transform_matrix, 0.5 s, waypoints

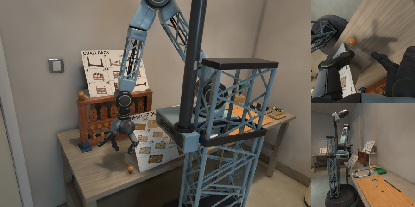R 169 403 863, 0 -1 -100, 67 75 -1, 49, tips 0 -38 176, 30 122 160, 0 35 178, -30 125 157. Base. Camera -726 640 1469, 85 -38 -35, -39 -92 6
matrix: -0.745 0.667 -0.005 0.169 0.667 0.745 -0.006 0.403 0.000 -0.007 -1.000 0.863; gripper: 0.049; thumb: 0.000 -0.038 0.176; index: 0.030 0.122 0.160; middle: 0.000 0.035 0.178; ring: -0.030 0.125 0.157
base: 0.000 0.000 0.000

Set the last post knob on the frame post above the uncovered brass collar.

matrix: -0.616 0.788 -0.004 0.123 0.788 0.616 -0.006 0.373 -0.003 -0.007 -1.000 0.803; gripper: 0.050; index: 0.030 0.126 0.156; middle: 0.000 0.036 0.178
